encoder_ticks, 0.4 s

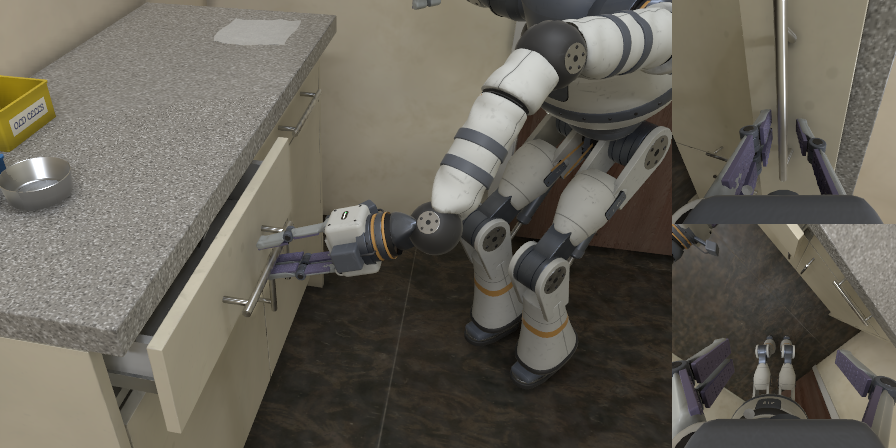R joints 163 17 88 78 -53 -107 66, 402 -56 311, 0 0 -100, 0 -100 0, 120. L joints 133 -4 -14 59 118 -54 -42, 711 92 39, 66 -67 -34, 24 -25 94, 31. Torso joints 286. Camera 1014 727 592, -44 -69 -58, -84 54 0
3903,2240,3050,2938,1448,832,2803,120,3565,2003,1893,2715,3385,1433,1570,31,286

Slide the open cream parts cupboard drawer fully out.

3903,2240,3050,2938,1449,832,2802,120,3561,2001,1896,2708,3390,1442,1570,0,286
